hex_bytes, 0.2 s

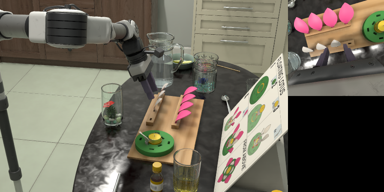R 29 645 1209, 37 92 -9, -23 0 -97, 46. Camera 742, 0 48 88, 100 0 0

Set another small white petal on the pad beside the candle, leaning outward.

80A7FD8A68057E180293F
